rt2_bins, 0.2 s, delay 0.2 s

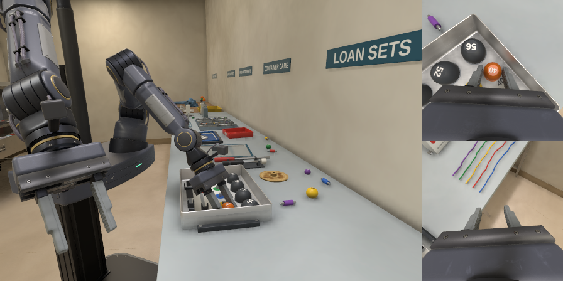R 532 -468 172, 57 -23 -79, -38 -93 0, 51. L 599 -92 21, 58 -14 -80, -25 -97 0, 44. Base. Camera 807 -670 366, -39 89 -24, 92 39 -3

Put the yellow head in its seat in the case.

0 128 128 128 128 128 128 137 128 128 142 128 128 128 131 128 128 128
